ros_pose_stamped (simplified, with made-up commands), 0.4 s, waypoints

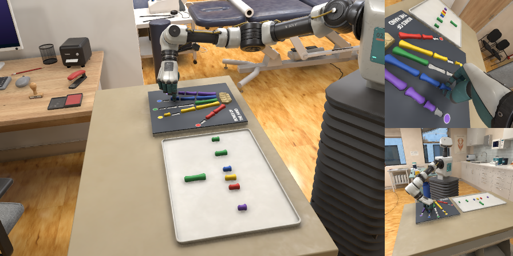R 429 -612 833, 0 -1 -100, 69 72 0, 1, tips 15 35 124, 16 56 126, 7 45 63, -10 43 56, -22 41 51. Base. Camera 1148 429 1458, -52 -68 -52, -77 63 -6
pose: {position: {x: 0.4290, y: -0.6123, z: 0.8333}, orientation: {x: 0.372, y: 0.928, z: -0.003, w: 0.003}}
gripper: {position: 0.0009}
thumb: {thumb_x: 0.0151, thumb_y: 0.0347, thumb_z: 0.1242}
index: {index_x: 0.0163, index_y: 0.0556, index_z: 0.1258}
middle: {middle_x: 0.0067, middle_y: 0.0455, middle_z: 0.0628}
ring: {ring_x: -0.0101, ring_y: 0.0426, ring_z: 0.0562}
little: {little_x: -0.0218, little_y: 0.0415, little_z: 0.0512}
base: {forward: 0.0000, left: 0.0000, turn_left: 0.000}

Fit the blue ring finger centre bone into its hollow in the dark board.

pose: {position: {x: 0.4293, y: -0.6129, z: 0.8316}, orientation: {x: 0.377, y: 0.926, z: -0.003, w: 0.002}}
gripper: {position: 0.0097}
thumb: {thumb_x: 0.0149, thumb_y: 0.0277, thumb_z: 0.1245}
index: {index_x: 0.0152, index_y: 0.0639, index_z: 0.1259}
middle: {middle_x: 0.0067, middle_y: 0.0446, middle_z: 0.0632}
ring: {ring_x: -0.0096, ring_y: 0.0414, ring_z: 0.0573}
little: {little_x: -0.0211, little_y: 0.0406, little_z: 0.0520}
base: {forward: -0.0004, left: -0.0005, turn_left: 0.000}
